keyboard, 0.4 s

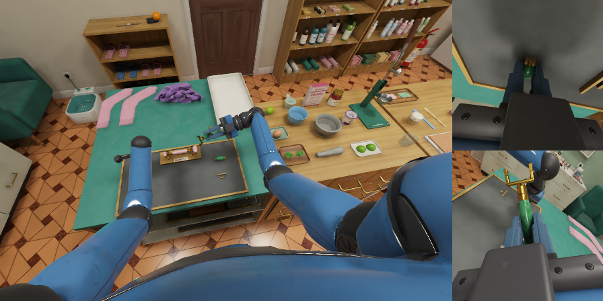R -79 618 487, -93 20 -32, -37 -68 64, 17. L -424 807 424, -38 93 -1, 20 7 -98, 15. Base. Camera 839, 0 83 55, 100 0 0

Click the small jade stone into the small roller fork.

R> x17 L> d4 r59 w11 i4 q3 x15
